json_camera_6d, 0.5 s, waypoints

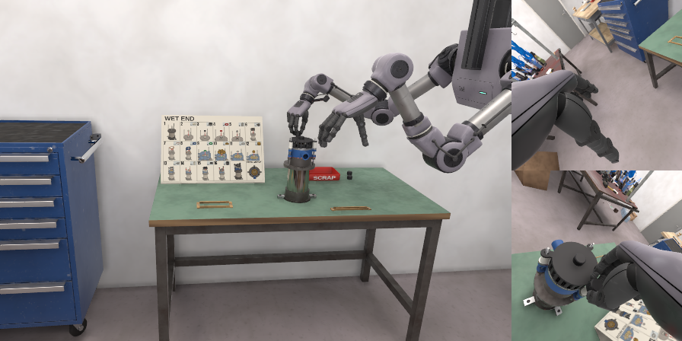R 189 -170 1771, -4 95 31, -71 19 -68, 19, tips 15 30 124, 22 64 125, 5 65 125, -11 40 61, -27 38 56. L 235 -77 1073, -4 95 30, 100 2 7, 96, tips 15 12 123, 26 -105 124, 5 -106 125, -16 -106 122, -40 -102 103. Base. Camera 653, 4 -95 -30
{"right": {"position": [0.189, -0.170, 1.771], "rotation": [0.705, 0.242, -0.667, -0.709, 0.191, -0.679], "gripper": 0.019, "thumb": [0.015, 0.030, 0.124], "index": [0.022, 0.064, 0.125], "middle": [0.005, 0.065, 0.125], "ring": [-0.011, 0.040, 0.061], "little": [-0.027, 0.038, 0.056]}, "left": {"position": [0.235, -0.077, 1.073], "rotation": [-0.063, -0.304, 0.950, 0.997, 0.019, 0.072], "gripper": 0.096, "thumb": [0.015, 0.012, 0.123], "index": [0.026, -0.105, 0.124], "middle": [0.005, -0.106, 0.125], "ring": [-0.016, -0.106, 0.122], "little": [-0.040, -0.102, 0.103]}, "base": [0.000, 0.000, 0.000]}

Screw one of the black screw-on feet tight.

{"right": {"position": [0.188, -0.169, 1.769], "rotation": [-0.245, 0.287, -0.926, -0.969, -0.112, 0.221], "gripper": 0.004, "thumb": [0.016, 0.041, 0.121], "index": [0.022, 0.060, 0.123], "middle": [0.005, 0.061, 0.124], "ring": [-0.011, 0.041, 0.057], "little": [-0.027, 0.039, 0.053]}, "left": {"position": [0.235, -0.077, 1.074], "rotation": [-0.063, -0.304, 0.951, 0.997, 0.020, 0.072], "gripper": 0.096, "thumb": [0.015, 0.012, 0.123], "index": [0.026, -0.105, 0.124], "middle": [0.005, -0.106, 0.125], "ring": [-0.016, -0.106, 0.122], "little": [-0.040, -0.102, 0.103]}, "base": [0.000, 0.000, 0.000]}
